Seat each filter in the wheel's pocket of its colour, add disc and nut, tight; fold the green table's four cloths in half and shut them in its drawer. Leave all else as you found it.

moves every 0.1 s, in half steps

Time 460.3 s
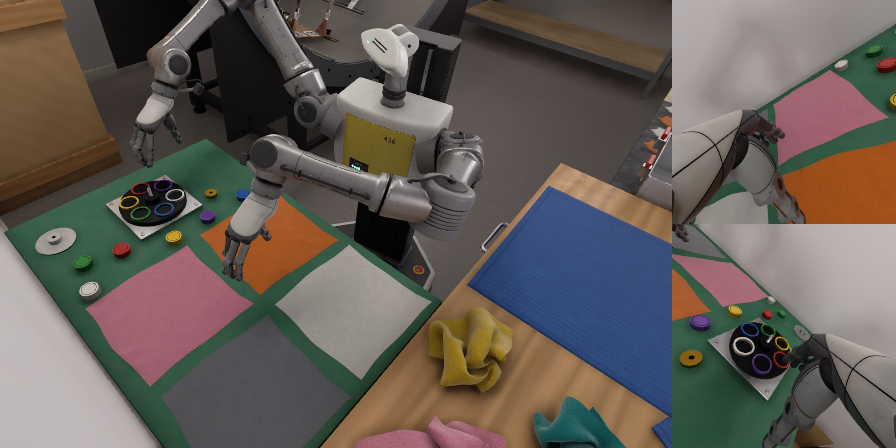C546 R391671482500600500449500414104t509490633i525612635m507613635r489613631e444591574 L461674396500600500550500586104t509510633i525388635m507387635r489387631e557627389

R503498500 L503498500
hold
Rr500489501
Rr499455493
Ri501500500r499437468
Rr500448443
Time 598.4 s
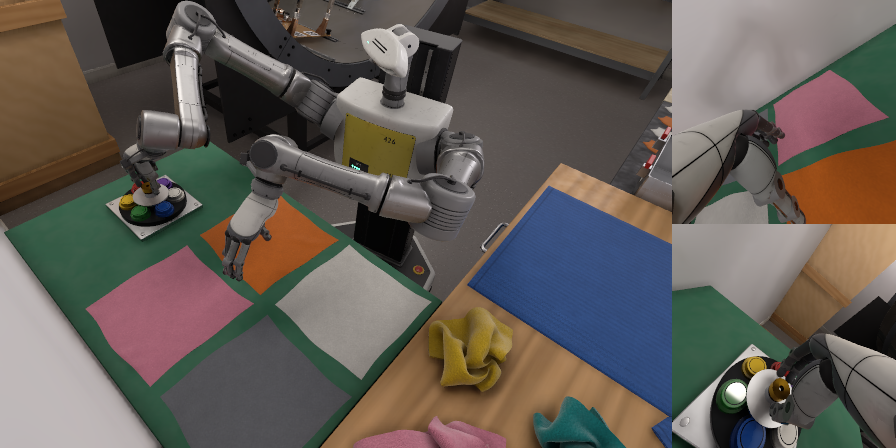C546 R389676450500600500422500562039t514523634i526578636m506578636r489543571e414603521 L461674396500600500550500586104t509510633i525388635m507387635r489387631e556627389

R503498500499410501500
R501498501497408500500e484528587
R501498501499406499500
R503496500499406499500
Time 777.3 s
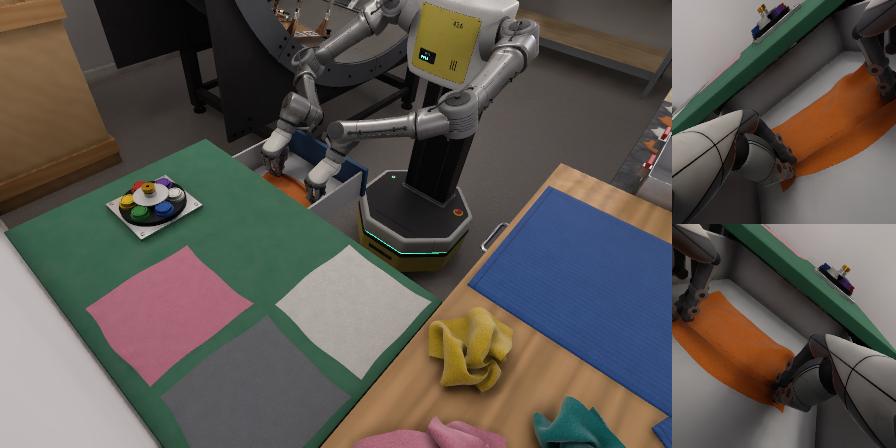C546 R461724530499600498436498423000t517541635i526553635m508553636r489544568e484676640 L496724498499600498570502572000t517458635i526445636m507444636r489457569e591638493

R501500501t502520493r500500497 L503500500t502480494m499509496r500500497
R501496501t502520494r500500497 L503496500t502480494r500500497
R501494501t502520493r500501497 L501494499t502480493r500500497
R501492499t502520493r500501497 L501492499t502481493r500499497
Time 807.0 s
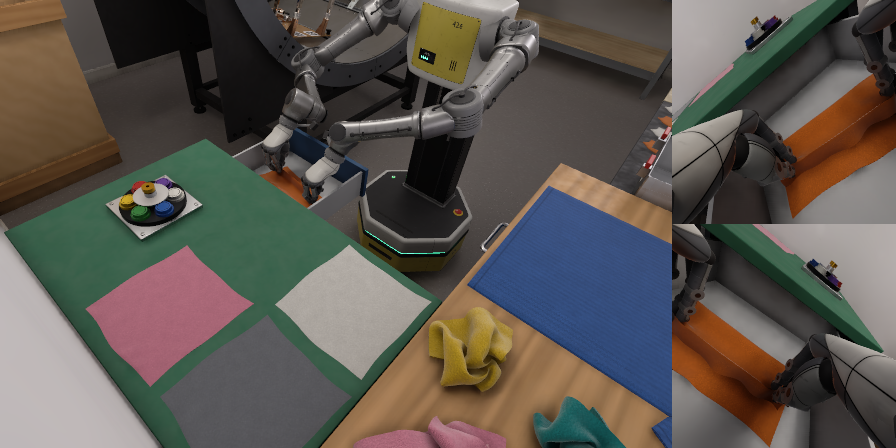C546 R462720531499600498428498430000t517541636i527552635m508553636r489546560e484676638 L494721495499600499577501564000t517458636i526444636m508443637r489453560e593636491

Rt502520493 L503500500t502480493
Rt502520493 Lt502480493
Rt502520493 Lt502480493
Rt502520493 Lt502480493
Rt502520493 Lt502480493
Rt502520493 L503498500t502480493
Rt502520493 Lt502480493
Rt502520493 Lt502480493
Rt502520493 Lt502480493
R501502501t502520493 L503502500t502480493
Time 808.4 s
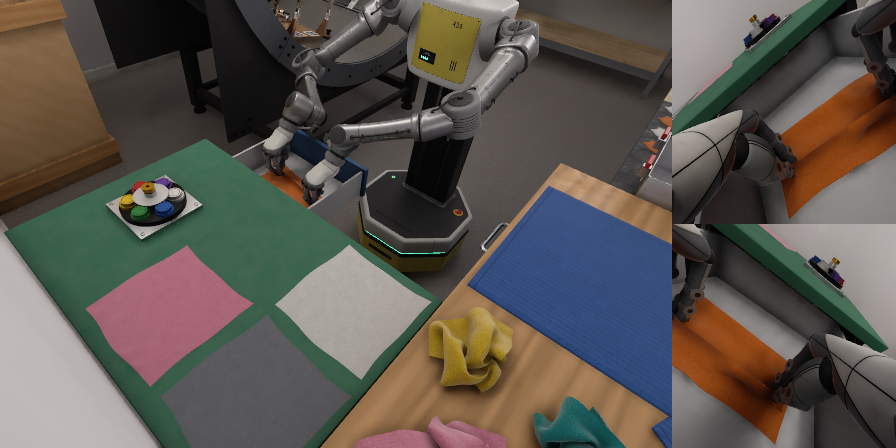C546 R462723531499600499428499431000t517541636i527552635m508553636r489546560e485677639 L494723495499600499577502564000t517458636i526444636m508443637r489453560e592637492

R503506500t502520493 L503504500t502480493
R503504503t502516495i497495498m498495496r500500502 L504504501t502485495i498507498m499506496r500501501
R504500504t501506497i499503500m499503498r500499506 L506502503t500495497i499499499m499499498r500502505
R504500504t500497499i500509501m499510499r500500508 L507502504t499504499i499492500m499493499r500504508
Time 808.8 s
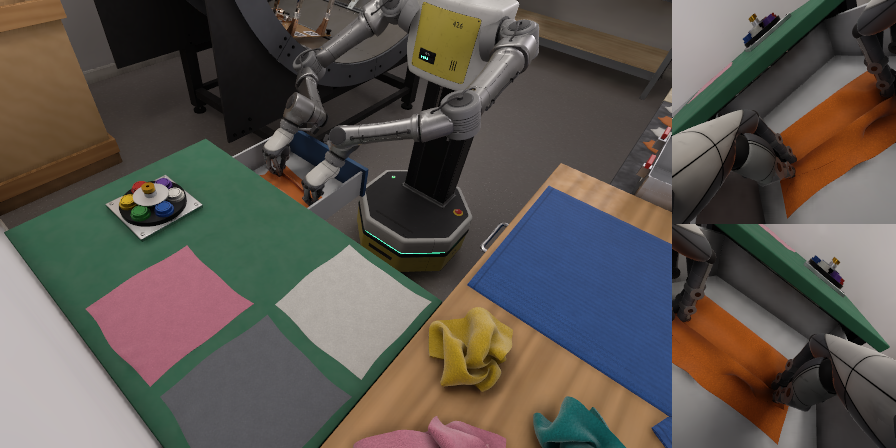C546 R462724531499600498428498431000t517541635i526553635m507554636r489546562e485678639 L494724495498600499577502564000t517458635i527443636m507442636r489454562e592638492

R506502506t500501499i500503500m500502500r500497508 L507502504t500500499i499498499m499501499r500503508
R507500504t500503499i500505499m500502500r500498506 L507500504t500501500i500499499m499500500r500501506
R507500504t500502500i500507499 L507500504t500503500i500499499m500499500
R507500504t500498500i500512497m500505500 L507500504t499507500i500494499m500493500
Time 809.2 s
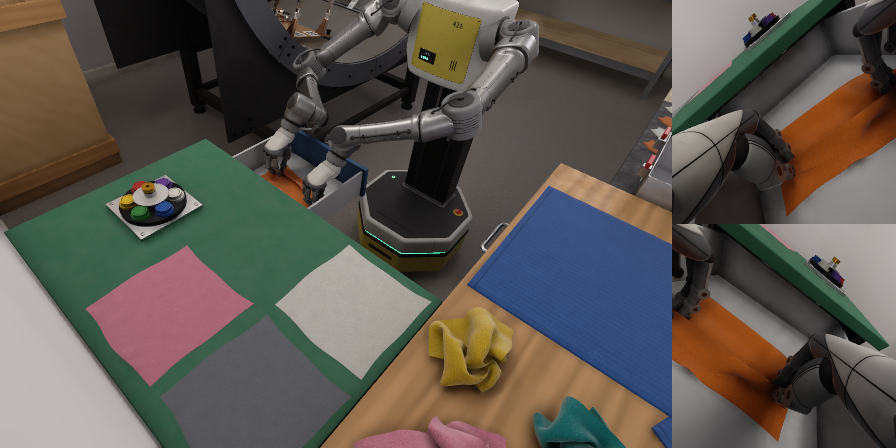C546 R463724532499600498428498431000t517542634i525558635m507558635r489543571e485678640 L495724496498600499577502564001t517458634i526440635m506441635r489457571e593638491

Rt500498500i501506499m500502500 L507500504t499505500i500498500m501496500
R506498503t499494500i500503501m500504500 L507498504t499507501i500497501m500496501
R506498503t499493500m500503500 L506498503t499507501i500498501m500497501
R506498506t498489501i500503501m500506501 L506498503t498511500i500494500m500493500e501512501
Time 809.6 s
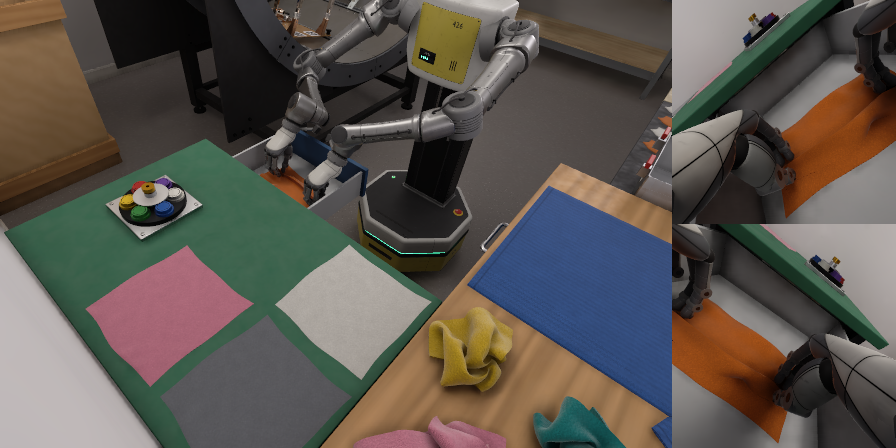C546 R464724532499600498428498431007t517540634i526565635m507562635r489543571e486678641 L496724497499600499577502564010t516463634i526436635m507436635r489457571e593638491

Rt498486500i500506500m500508500 L506500503t498514500i500491500m500489500
R504498501t498486500i500507500m500508500 L506500503t498512500i500493500m500492500
Rt498488500 Lt499509500m500497500
Rt499493500
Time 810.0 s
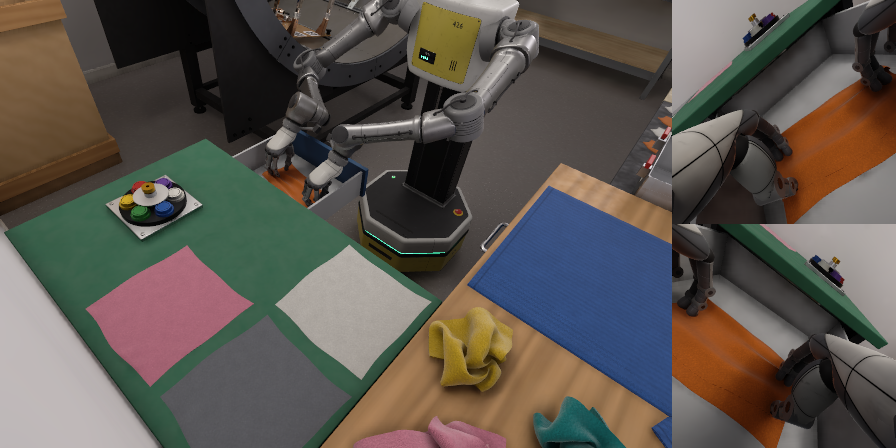C546 R464724533499600498428498431029t515526634i526571635m507571635r489543571e486679641 L497724497499600499577502564032t514475634i526428635m507426635r489457571e594639491

Rt499497500 Lt500498500i500501500
Rt500503500i500499500m500499500 Lt501489499i499504499m500503499r500499498
Rt501510499i500496499m500497499r500500498 Lt501484498i499506499m500505499r500500497
Rt501516497i499494498m499494498r500500497 Lt501484497i499506498m500505498r500500497
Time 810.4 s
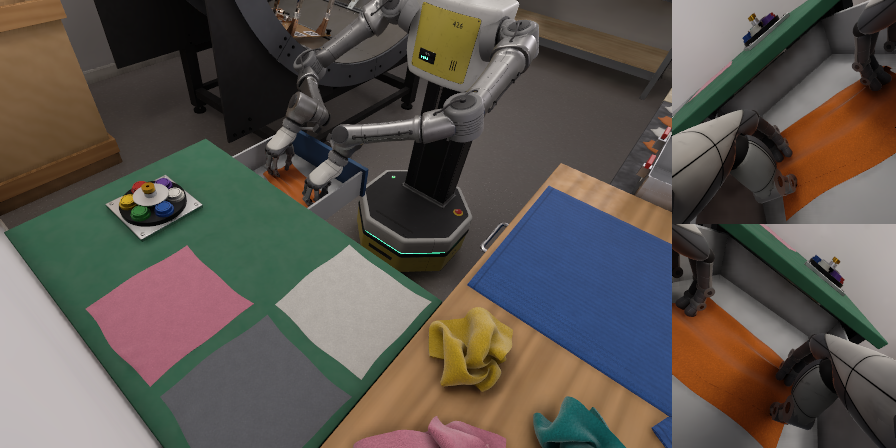C546 R464724533499600498428498431029t515526634i526571635m507571635r489543571e486679641 L497725497499600499577502564022t516468633i525431635m507429634r489456569e594639491

Rt501515497i499494498r500500497 Lt500491498i500504499m500504499r500500497
Rt500508498r500500497 Lt499498500m500501500r500500497
Rt498492503i501506502m500506502r500500503 Lt498504502i500499501r500500497
Rm501507502 Lt498511503i501493502m500495502r500500505
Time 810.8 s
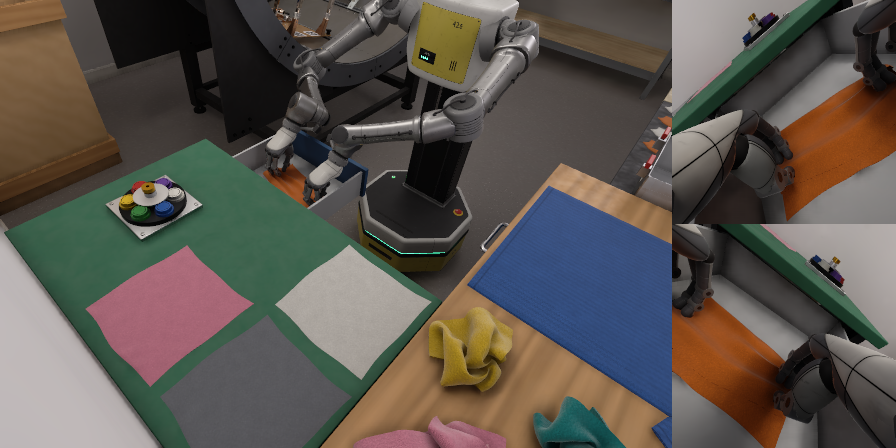C546 R464724533499600498428498431011t517539631i525565633m506566633r489544568e486679641 L497725497499600499577502564011t517461632i525435634m507432634r489456566e594639491

Rr500500503 Lt498510502
Lt499508501m500496501
Rt500497500 Lt499506501i500498500
hold
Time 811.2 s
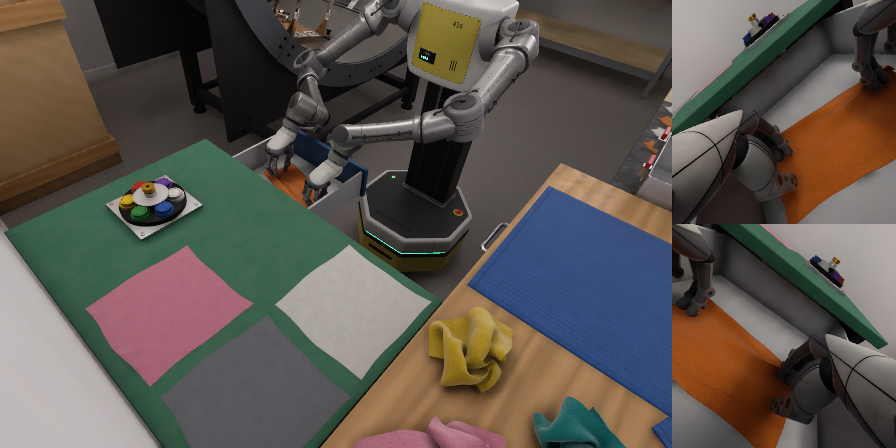C546 R464724533499600498428498431026t515530634i526572635m507573635r489543571e486678641 L497724497499600499577502564026t515470634i526428635m507428635r489456571e594639491

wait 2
Rt500498500 L501498501
R501496501i500501500 L501496501
R501492501t500497501 L503492500
R503488500t499496501i500503500m500502500 L503488500t500502500i500498500m500498500
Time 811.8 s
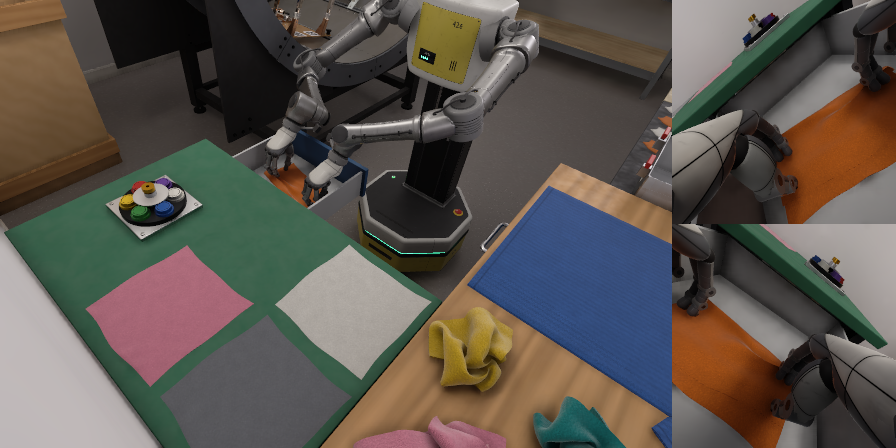C546 R464724533499600498428498431029t515527634i526573635m507573635r489543571e485678641 L497724497499600499577502564029t515473635i526428635m507427635r489456572e594638491

R503486500t500498500i500503500m500503500 L503486500i500497500m500497500
R503486500501502501500i500502500m500501500 L503486500t500499500i500499500m500499500
R500486500t500497500i500504500m500504500 L499486499499502501500t500502500i500497500m500497500
R500486497499502501500t500499500i500501500m500501500e493492493 L497486497t500501500i500499500m500499500
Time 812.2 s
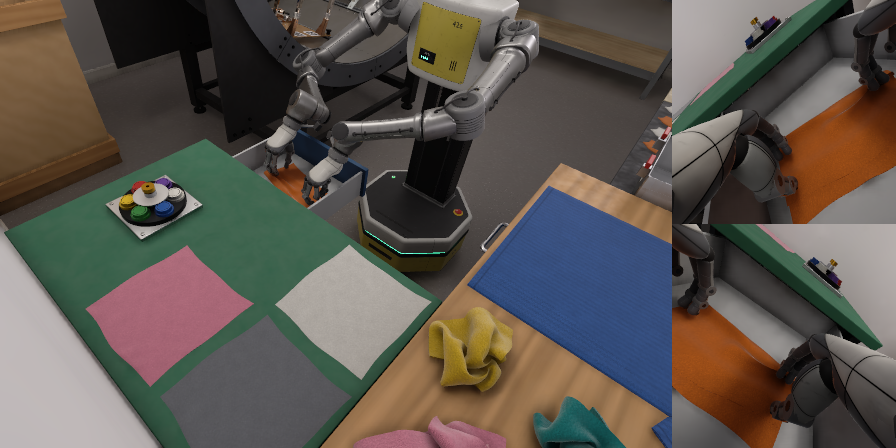C546 R464722533498600498428498431034t514525634i526575635m507575635r489543571e485678640 L497722497498600499577502564032t515474635i526425635m507425635r489456572e594637490

R500486497t499496500i500504500m500504500 L497486497t499504499i500495500m500495500
R500486497500502500500t500499500i500501500m500501500 L498486496500502500500t500501500i500499500m500499500
R498484496500502500500t499496500i500504500m500504500 L497486494t499503500i500496500m500497500
R500486494t500499500i500501500m500501500 L496488493i500499500m500499500
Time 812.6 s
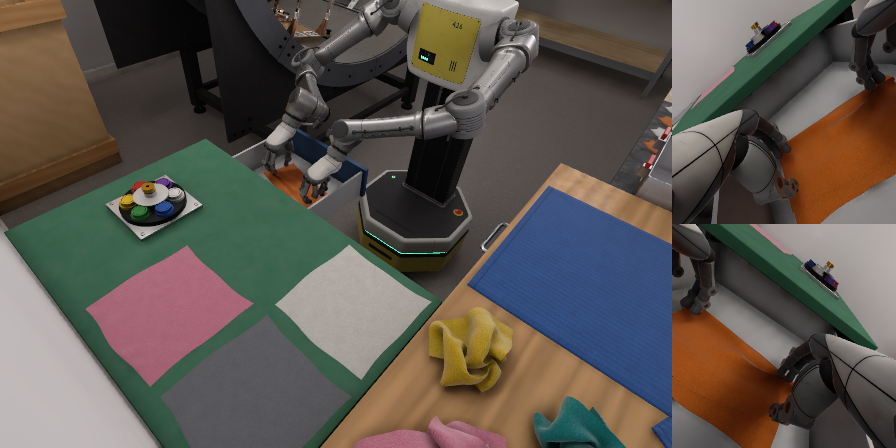C546 R464719532498600498427497432040t514522634i526579636m507579635r489543571e484676640 L495719496498600498578503562038t514477634i526422635m507422635r489456572e594635490

R500488494499502501500t499496500i500504500m500504500 L494488494500502503500t499505500i500495500m500495500
R500490497t500499500i500501500m500501500 L496490496t500501500i500499500m500499500
R500492497t499496500i500504500m500504500 L500492497t500503500i500497500m500497500
R501492499t499494500i500506500m500506500 L501494499t499505500i500495500m500494500
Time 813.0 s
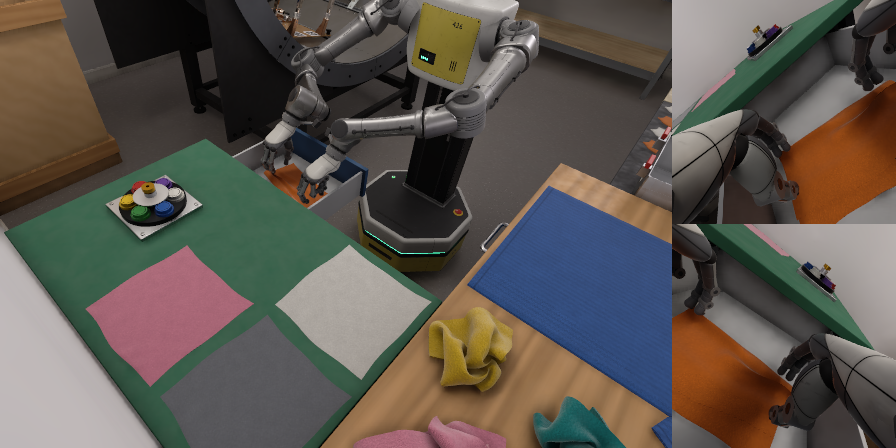C546 R463718531498600497426496433046t513520634i526582636m507582635r489543571e484676639 L494718495497600498579503562045t514480634i526418635m507419635r489456572e594635490

Rt499492500i500508500m500508500 Lt499509500i500491500m500491500
Ri500506500
hold
hold
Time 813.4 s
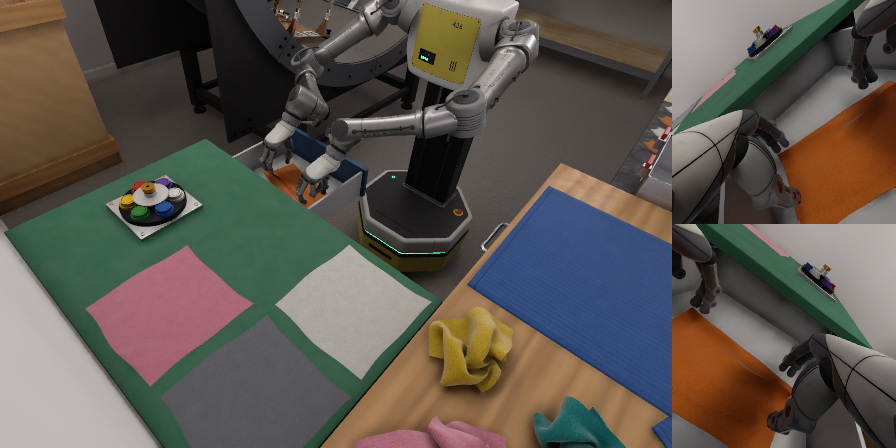C546 R463717531498600497426496433062t512512634i526590636m507590635r489543571e483676639 L494717495497600498579503562062t512488634i526410635m507410635r489456572e594635489

hold
R500500500 L501500499m500499500
R500502500500502500500 L500502497t500501500i500499500
R499506499499504501500 L500504494499500501500t500503500i500497500m500497500
R499510499 L500508494t500501500i500499500m500499500
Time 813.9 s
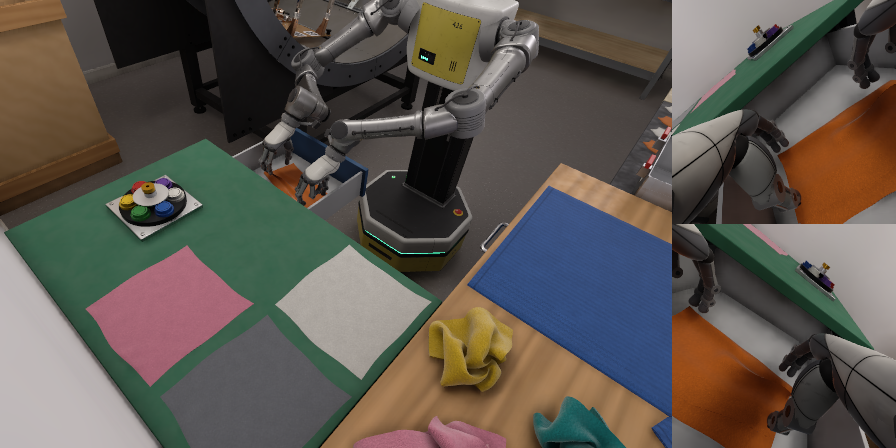C546 R462718531497600497425496434063t512511634i526590636m507590635r489543571e484676639 L493718494497600498579504562066t512490634i526408635m507408635r489456572e594635490

R497512500500504503500 L500510494499500501500t500503500i500497500m500497500
R499510499 L501512496499500501500
R501510499499502501500 L501512499
R503510500 L501512501
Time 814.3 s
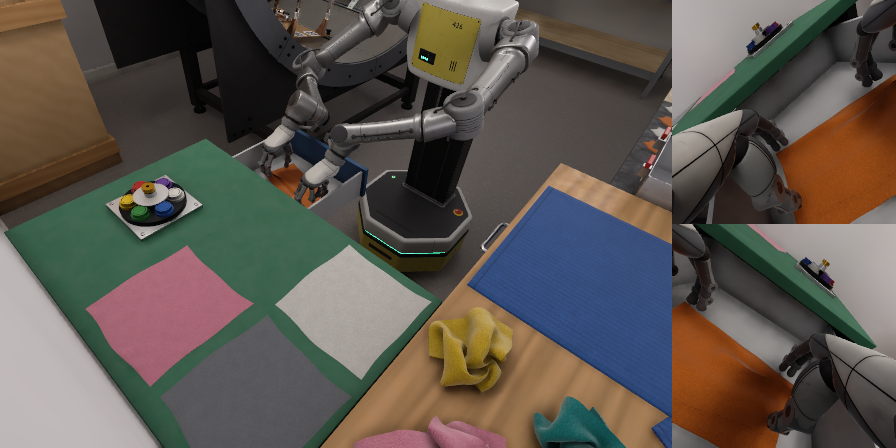C546 R462721531496600497424495435063t512511634i526590636m507590635r489543571e485678638 L493721493496600497579505562070t512492634i526406635m507406635r489456572e594637490

R501510501 L501508501
R501506501 L503506500
R503504500 L503506500
R503506500 L503508500
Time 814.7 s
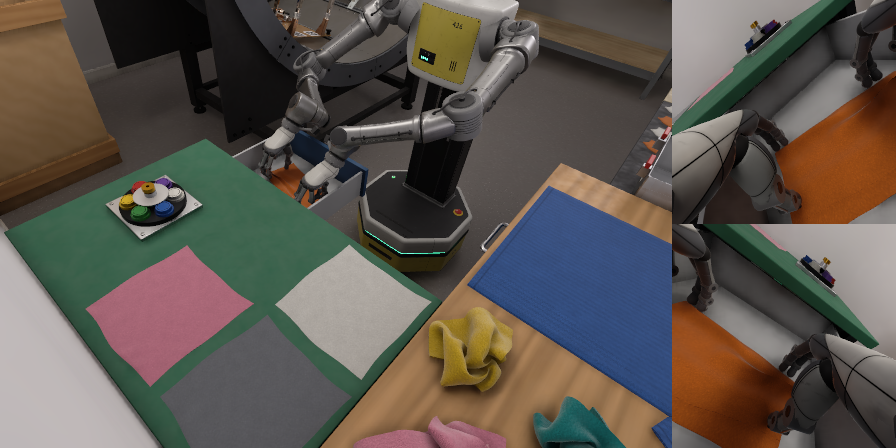C546 R462723531496600496424495435063t512511634i526590636m507590635r489543571e486679638 L493723493496600497579505562070t512492634i526406635m507406635r489456572e593638491

R501506501 L503506500
R501506501 L503506500
L504504501
R503502500 L504502501
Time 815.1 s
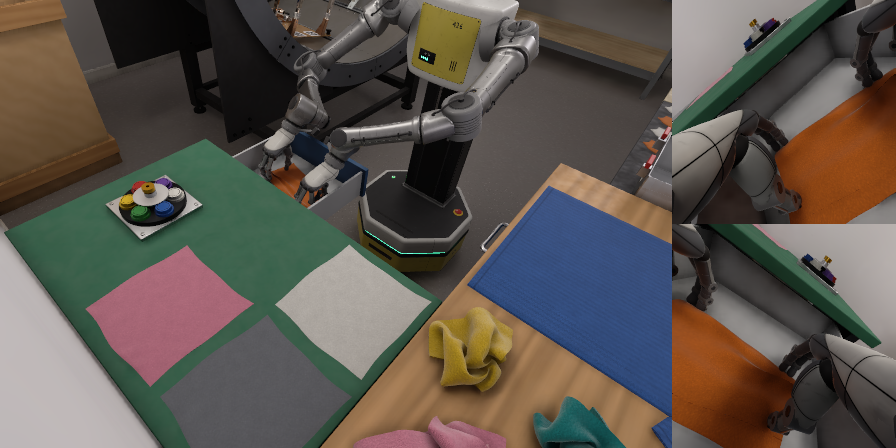C546 R462724531496600496424495435063t512511634i526590636m507590635r489543571e486679638 L493724493496600497579505562070t512492634i526406635m507406635r489456572e593639491

L503502500
hold
Lt500501499
L503502500499500501500
hold
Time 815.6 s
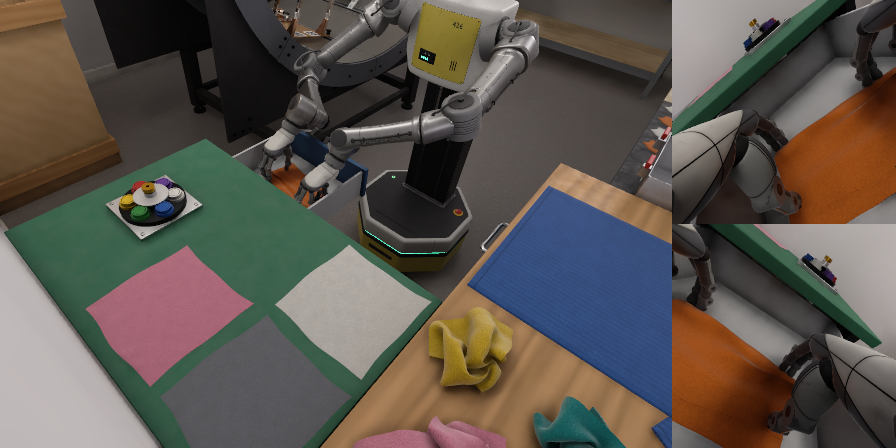C546 R462724531496600497424495435063t512511634i526590636m507590635r489543571e486679638 L493724493496600497579505562071t512493633i526406635m507406635r489456572e593639491

Rt500500499
Rt500502500i500499500m500498500 Lt500498500i500502500m500502500
R504502501t500504500m499499500 L504500501t500495501
R506500503t501509500i500496500m499496500r500500498 L506500503t501490501i500504500m500504500r500500498
R506500503t501515499i499494500m500494499r500500497 L507500504t501485500i499506500m500506499r500500497
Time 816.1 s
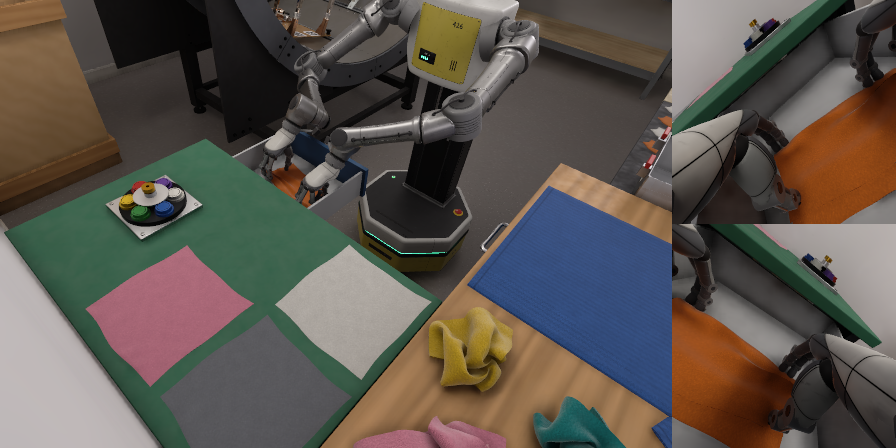C546 R462724531496600497424495435055t513516634i526588636m506587635r489543570e486679638 L493724493496600497579505562063t512487634i526409635m507409635r489456570e593639491

R504500504500502500500t501515498i499493499m500493498r500500497 L507502504500500500500t501484499i499507500m500507499r500500497
R506500503t501513498i499492499m500492499r500500497 L507502504t501486498i500508499m500507499r500500497
R506500503500500500500t500507499r500500497 Lt500491499i500507500m500506500r500500497
Rt499501500i500497500r500500497 L504500501t499497500m500505500r500500497
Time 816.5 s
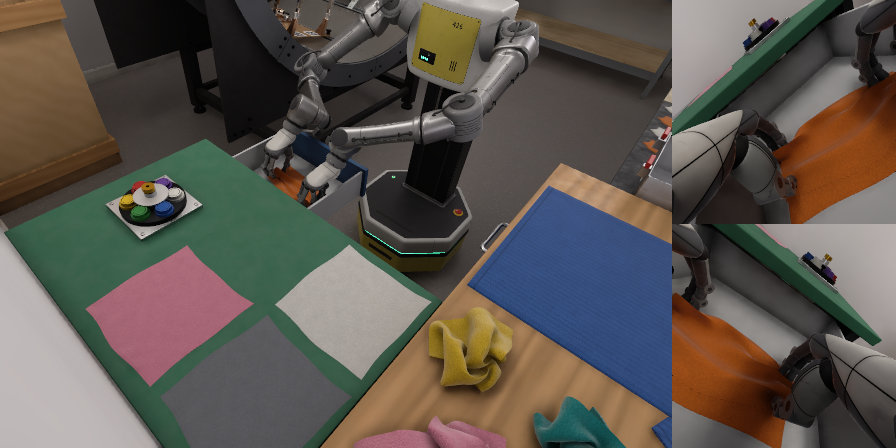C546 R463725532497600497424496436032t515531632i525579635m507579634r489544566e487680639 L494724494497600497579505562038t515472633i525418635m507417634r489456566e594639491

Rt499498501i501498500r500500497 L504498501t499500500i500503500r500500497
Rt499497501r500501497 Lt499501501m500502501r500499497
Rt499497501m500499501r500502499 Lt499502501m500502501
Rt499497501r500501501 Lr500499501
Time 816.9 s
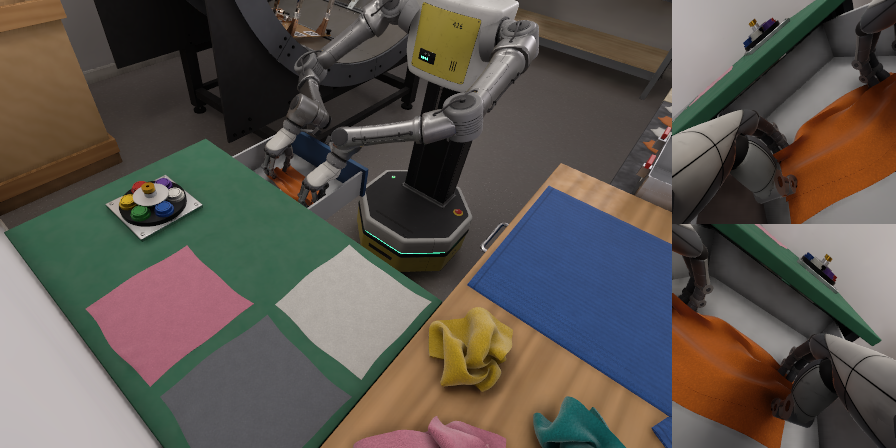C546 R463724532497600497424495436033t515529633i526578635m507578635r489545563e486680639 L494724494496600497579505562036t515472633i525420635m507420635r489455563e594639491

Rr500500503 Li500501500r500500503
Rr500499503 Lm500501500
Rr500499503 Lr500501503
hold
Rt499498500r500500502 Lr500500502
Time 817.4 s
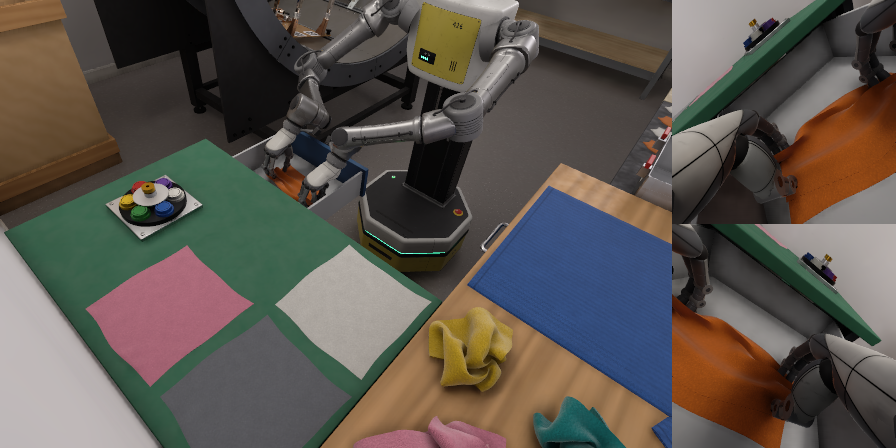C546 R463724532497600497424496436033t515528633i526578635m507577635r489544567e486680639 L494724494496600497579505562035t515473634i525421635m507422635r489456567e594639491

R503500500501500499500r500500502 L503500500501500499500t499502500r500500502
R503500500504500496500 L501502499504500496500
R500500500504500496500i500500501 L500502500504500496500
R500500500504500496500 L501502499504500496500
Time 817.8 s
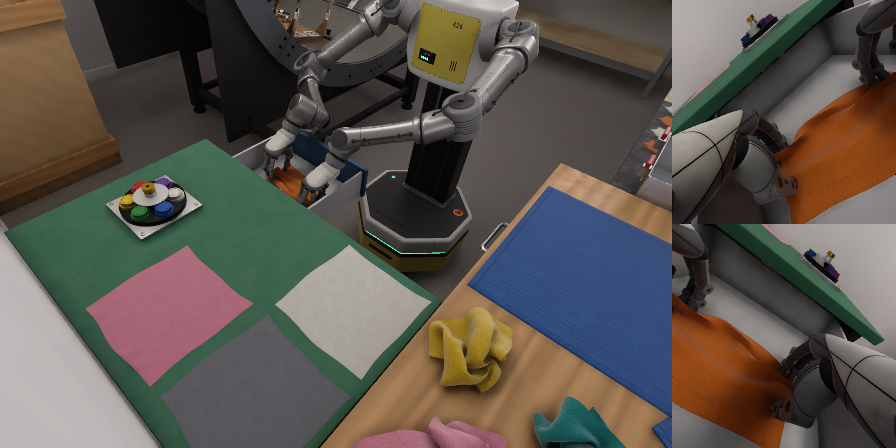C546 R463725532499600499424499436035t515527633i526578635m507577635r489544569e486679638 L494725494499600499579501562036t515474633i525421635m507422635r489456569e593639491

Lr500500501
Rt500499501 L503500500
Rr500500501
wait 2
R504502501 L504500501
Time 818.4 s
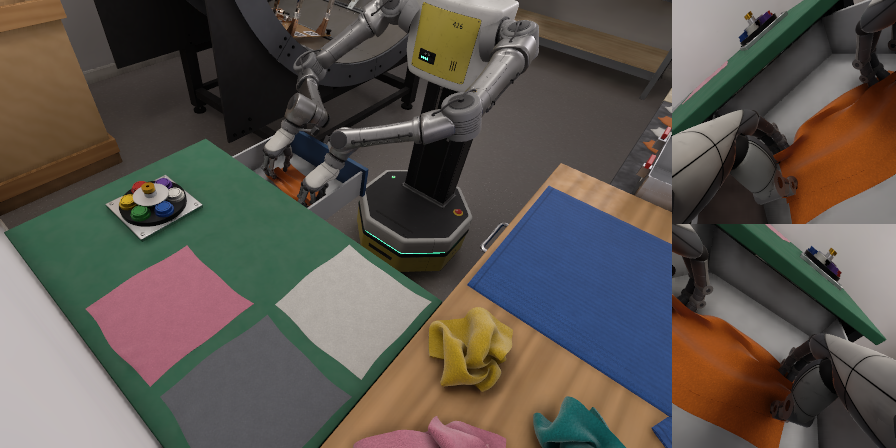C546 R463724532500600500424500436035t515526634i526578636m507577635r489544570e486679637 L494725494500600500579500562036t515474633i525421635m507422635r489456570e593639491

R507502504t499497500i500502500m500502500 L507500504t499504500i500498500m500497500
R509502505t499492500i500506500m500507501r500500501 L509500505t498510501i501493501m500492501r500500501
R507502507t498489500i500509500m500510501 L509500505t498513500i500490500m500490500
R506502506t498490500i500508500m500509500 L507500504t498512500i500492500m500491500
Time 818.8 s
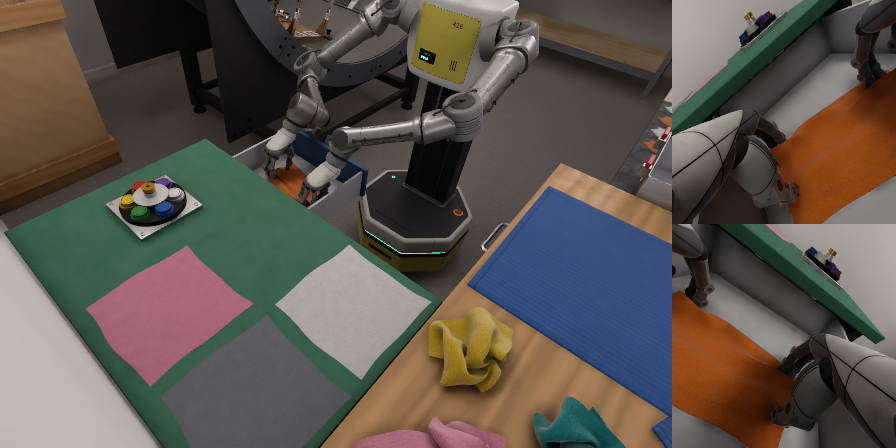C546 R464724533500600500424500436050t513518634i526585636m507584635r489544571e486679638 L496725495500600500579500562054t513483634i525413635m507413635r489456571e594639491

R507502504t499492500i500506500m500508500 L507502504t498509500m500494500
R507500504t499494499 L507500504t499506500m500496500
R507500504t499496500i500503500m500504501 L507500504t499504500m500497500
Rt500498500 L506500503
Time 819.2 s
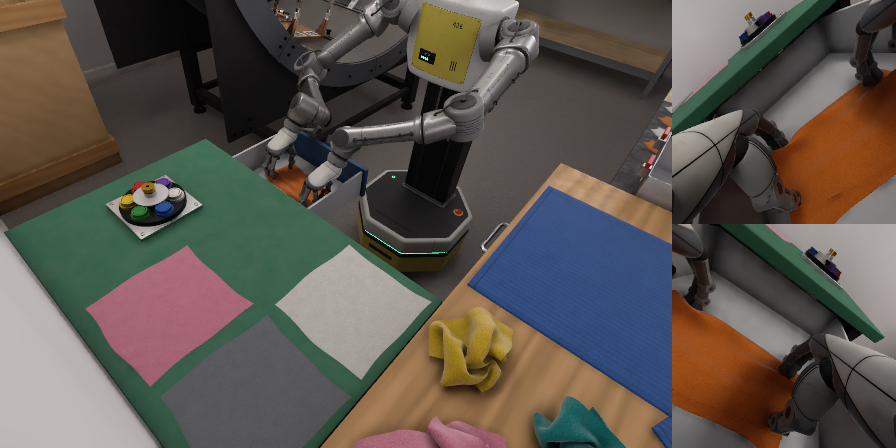C546 R465724533500600500424500436062t512511634i526590636m507589635r489544571e486679639 L497725496500600500579500562065t512490634i525411635m507408635r489456571e594638490

R503500503t500503500
Rt501508500i500497500m500498500r500500499 Lt500499500i500501500
Rt501513499i500494499m500495499r500500497 Lt500493500i500503500m500503500r500500499
Rt501514499i499492500m500493499 Lt501488500i500505500m500505500r500500497
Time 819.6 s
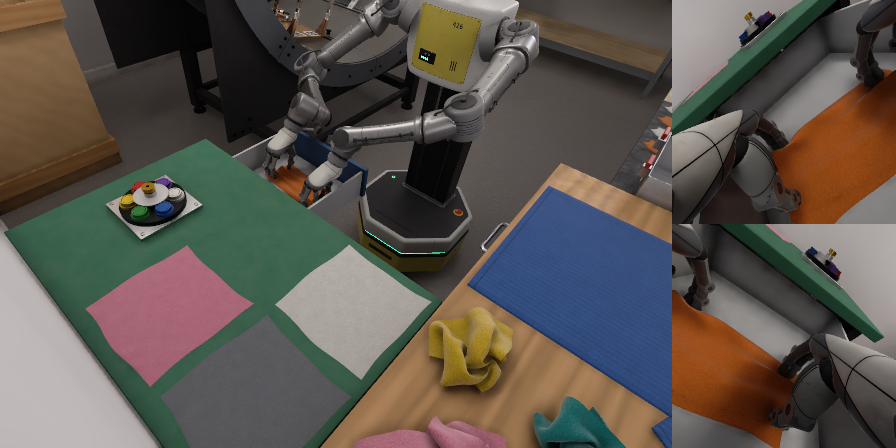C546 R465725534500600500424500436049t514521633i526586635m507586634r489544569e486679639 L497725496500600500579500562061t512488634i525412635m507409635r489456571e595638490

Rt500509499m500494500r500500497 Lt501488500i500505500m500506500
Rt500504500i500496500m500496500r500500497 Lt500492500i500504500r500500497
Rt499500500m500497500r500500497 Lt500496500i500503500m500504500r500500497
Rr500500497 Li500503500r500500497
